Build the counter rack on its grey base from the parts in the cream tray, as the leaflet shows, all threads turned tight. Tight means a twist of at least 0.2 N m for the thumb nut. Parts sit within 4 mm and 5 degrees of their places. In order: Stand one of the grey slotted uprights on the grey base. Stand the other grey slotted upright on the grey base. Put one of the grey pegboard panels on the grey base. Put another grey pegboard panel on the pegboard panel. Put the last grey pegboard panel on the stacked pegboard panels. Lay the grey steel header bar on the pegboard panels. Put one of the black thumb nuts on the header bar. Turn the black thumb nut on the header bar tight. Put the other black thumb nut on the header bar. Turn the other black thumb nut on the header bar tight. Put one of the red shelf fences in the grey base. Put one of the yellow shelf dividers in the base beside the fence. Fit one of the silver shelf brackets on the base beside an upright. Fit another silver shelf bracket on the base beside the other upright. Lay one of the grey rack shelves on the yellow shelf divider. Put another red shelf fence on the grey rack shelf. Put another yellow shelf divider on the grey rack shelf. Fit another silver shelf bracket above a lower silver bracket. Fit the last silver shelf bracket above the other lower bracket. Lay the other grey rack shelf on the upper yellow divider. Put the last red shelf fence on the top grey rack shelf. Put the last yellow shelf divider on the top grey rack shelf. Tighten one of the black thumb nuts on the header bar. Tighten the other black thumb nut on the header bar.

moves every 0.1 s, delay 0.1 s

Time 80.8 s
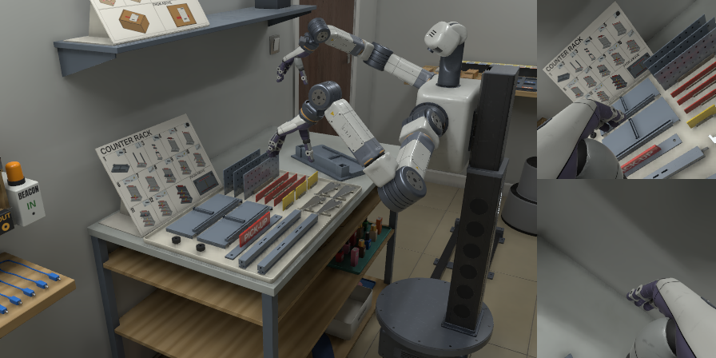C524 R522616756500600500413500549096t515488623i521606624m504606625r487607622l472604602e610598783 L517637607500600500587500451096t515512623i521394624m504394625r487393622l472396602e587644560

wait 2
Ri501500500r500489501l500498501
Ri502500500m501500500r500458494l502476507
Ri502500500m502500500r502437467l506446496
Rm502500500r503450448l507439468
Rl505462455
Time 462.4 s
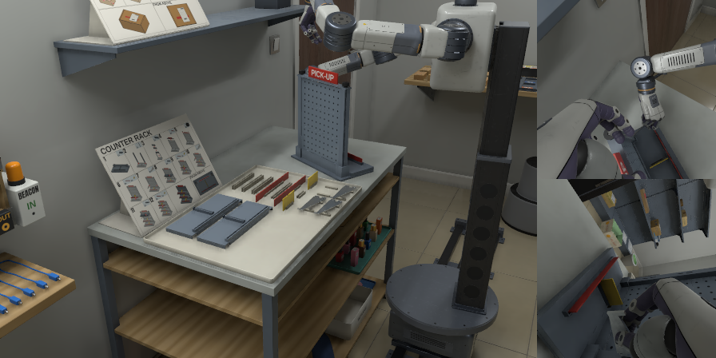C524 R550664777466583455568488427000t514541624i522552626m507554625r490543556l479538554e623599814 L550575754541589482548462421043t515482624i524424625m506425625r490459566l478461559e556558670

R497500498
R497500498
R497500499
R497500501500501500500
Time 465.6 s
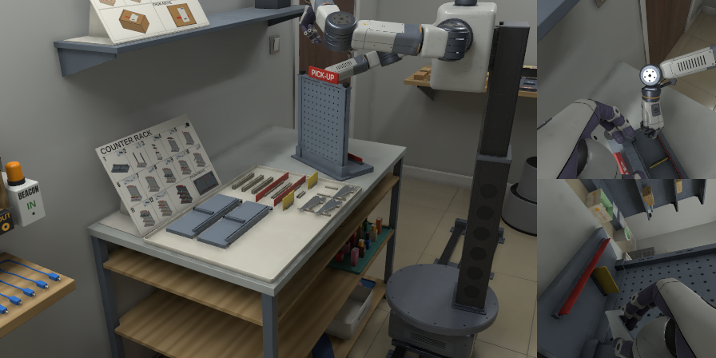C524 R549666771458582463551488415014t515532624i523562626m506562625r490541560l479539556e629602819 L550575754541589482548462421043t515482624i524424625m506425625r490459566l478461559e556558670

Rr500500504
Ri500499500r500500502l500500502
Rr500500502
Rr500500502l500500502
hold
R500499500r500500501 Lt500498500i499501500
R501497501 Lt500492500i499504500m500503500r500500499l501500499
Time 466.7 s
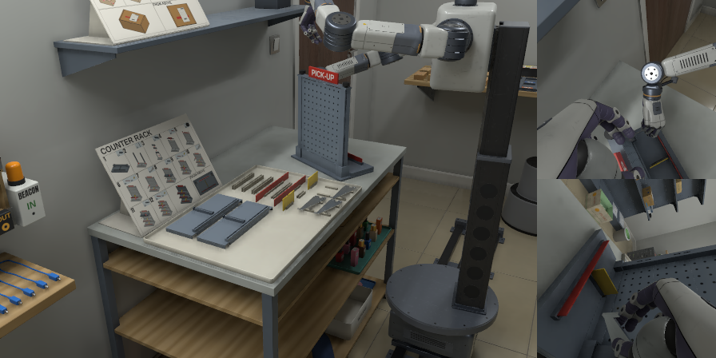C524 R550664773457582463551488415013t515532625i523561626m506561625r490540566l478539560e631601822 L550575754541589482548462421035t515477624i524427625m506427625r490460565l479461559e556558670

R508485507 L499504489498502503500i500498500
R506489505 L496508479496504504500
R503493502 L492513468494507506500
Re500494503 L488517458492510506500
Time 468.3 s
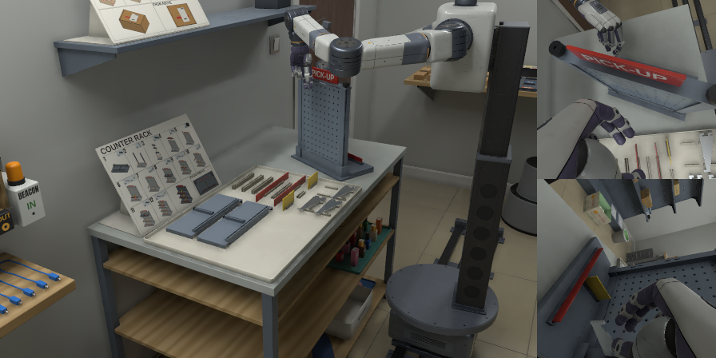C524 R554657775458582463551488415013t515532625i523561626m506561625r490540566l478539560e634597827 L534608707507585447487448415039t515480624i524426625m506426626r490460566l479461560e558573641

L498529481501520493500
L499529482502520493500
L501529483502520493500
L502528484502520493500
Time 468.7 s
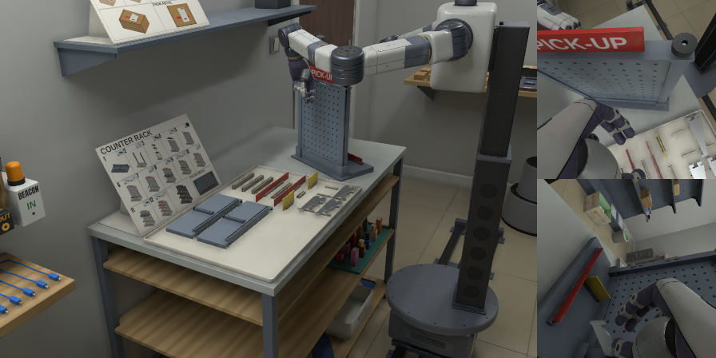C524 R554657776458582463551488415013t515532625i523561626m506561625r490540566l478539560e634597827 L533620700501585447460452422039t515480624i524426625m506426626r490460566l479461560e559579638

L504528484503519493500
L505527484503519493500e504509493
L506527484503519493500e504508493
L506527485504519493500
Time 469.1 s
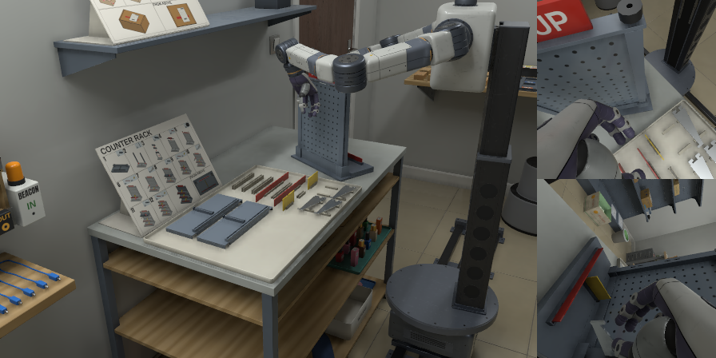C524 R554657776458582463551488415013t515532625i523561626m506561625r490540566l478539560e634597827 L534631693495587451436459435039t515480624i524426625m506426626r490460566l479461560e561584635

L507528485504519492500
L508528485504519492500
L510527485504519493500
L511527485505519494500
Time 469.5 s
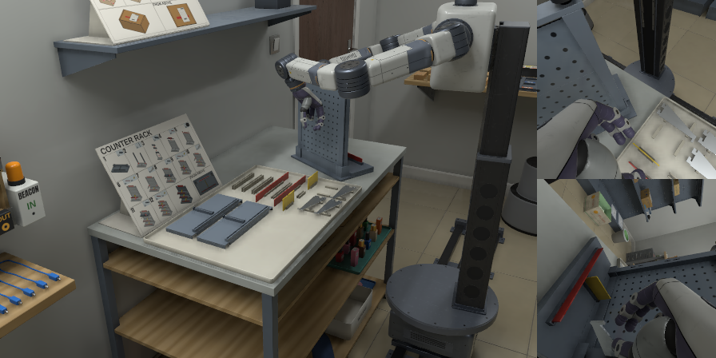C524 R554657776458582463551488415013t515532625i523561626m506561625r490540566l478539560e634597827 L537643687492590458416471455039t515480624i524426625m506426626r490460566l479461560e563589632

L512527485505519494500
L512527485506519493500
L513527485506519493500
L514527485506519493500
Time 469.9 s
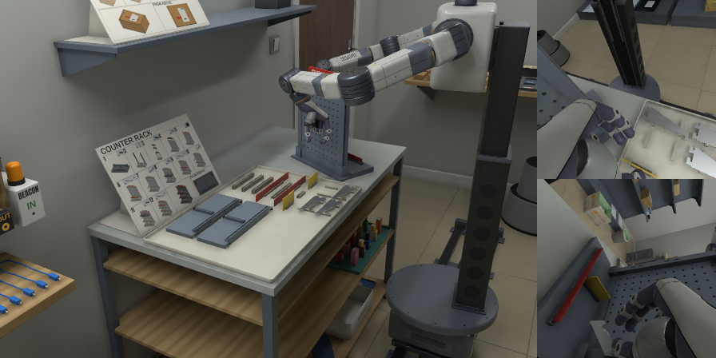C524 R554657775458582463551488415013t515532625i523561626m506561625r490540566l478539560e634597827 L541653682490593466406480474039t515480624i524426625m506426626r490460566l479461560e565592630

L515527485506519494500
L515526485506519494500
L516526485506519494500e506505491
L516526485507519494500
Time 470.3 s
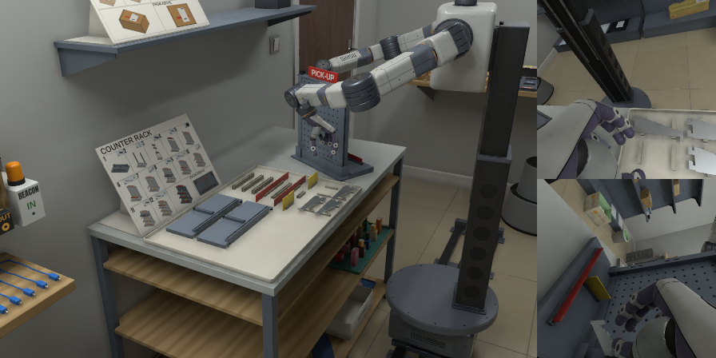C524 R554657776458582463551488415013t515532625i523561626m506561625r490540566l478539560e634597827 L547664676491597476401490498039t515480624i524426625m506426626r490460566l479461560e568596626

L517527485507519494500
L518527484507519494500
L519526485507518495500
L518525486507517495500
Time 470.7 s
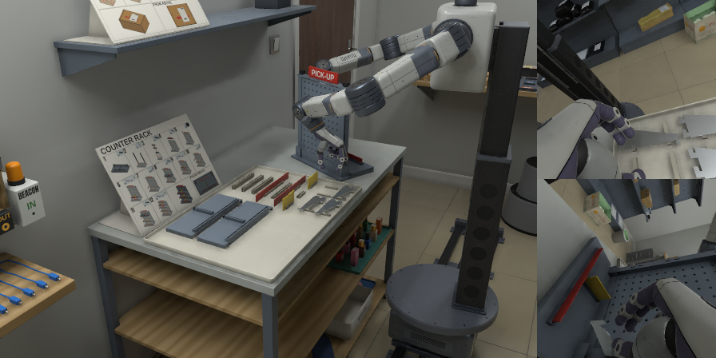C524 R554657776458582463551488415013t515532625i523561626m506561625r490540566l478539560e634597827 L553674671494599487403497524039t515480624i524426625m506426626r490460566l479461560e571598622

L517522487507515496500
L515519489506513496500
L511514491504510497500
L507510494503507498500
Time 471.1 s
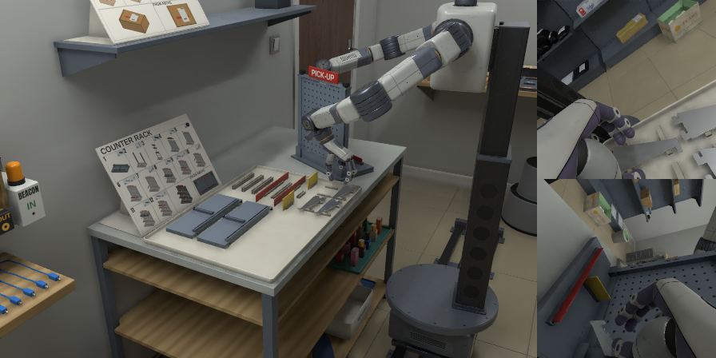C524 R554657776458582463551488415013t515532625i523561626m506561625r490540566l478539560e634597827 L561684665499600498411500545039t515480624i524426625m506426626r490460566l479461560e575601618

L504505497
hold
hold
hold
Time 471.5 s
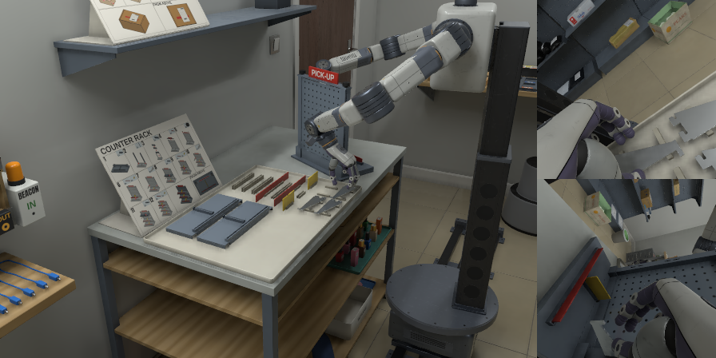C524 R554657776458582463551488415013t515532625i523561626m506561625r490540566l478539560e634597827 L562686664500600500413500549039t515480624i524426625m506426626r490460566l479461560e576601617

L500503500
L499507500
L499512500
L499515500
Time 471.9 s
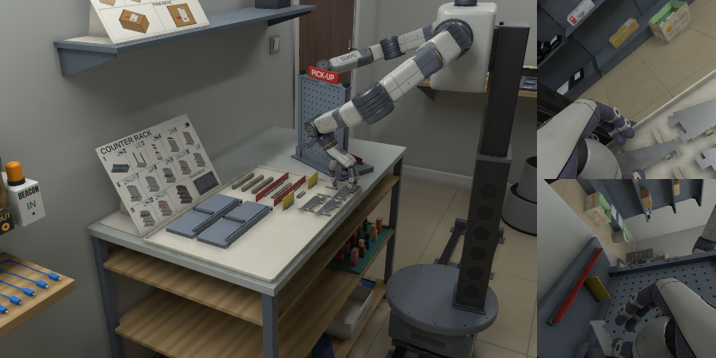C524 R554657775458582463551488415013t515532625i523561626m506561625r490540566l478539560e634597827 L562688664500600500413500549039t515480624i524426625m506426626r490460566l479461560e576602618

L500515500
L500513500500501500500
L500509500
L500506500
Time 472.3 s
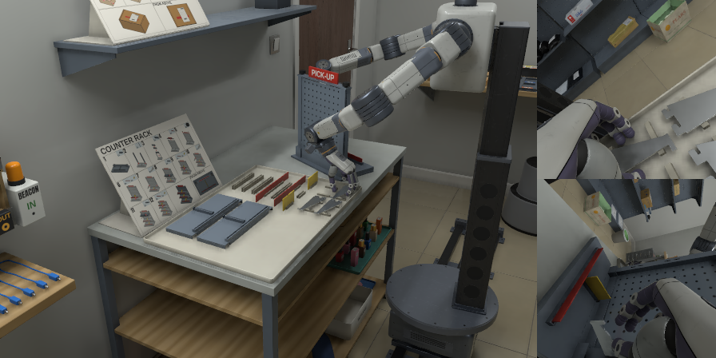C524 R554657775458582463551488415013t515532625i523561626m506561625r490540566l478539560e634597827 L562693664500600500413500550039t515480624i524426625m506426626r490460566l479461560e576604620

hold
L500502500
hold
Lm501499500
hold
Lt500495500i500505500m500505500
Lt500496500
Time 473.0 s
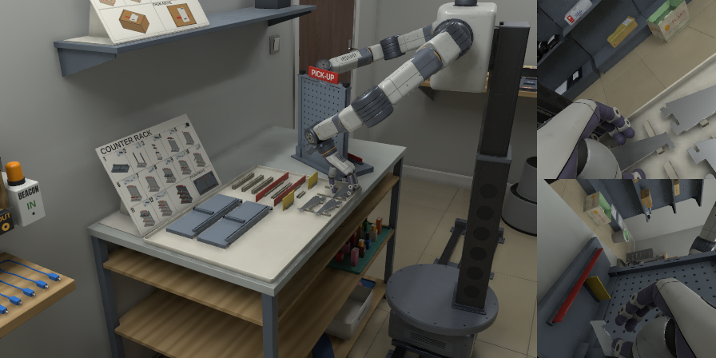C524 R554657776458582463551488415013t515532625i523561626m506561625r490540566l478539560e634597827 L562694664500600500413500550038t515480624i524426625m507427625r490460566l479461560e576605621

Lm500505500
Lt500496500i500505500m500505500
Li500505500m500505500
Lt500496500i500505500m500505500
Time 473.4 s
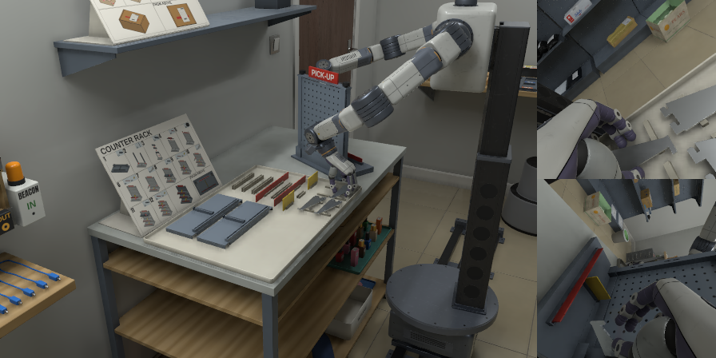C524 R554657776458582463551488415013t515532625i523561626m506561625r490540566l478539560e634597827 L562694665500600500413500550030t515477624i524432625m506433625r490460566l479461560e576605620

Lt499500500i500505500m500500499
Li500505500m500499500
Li500505500
Li500505500
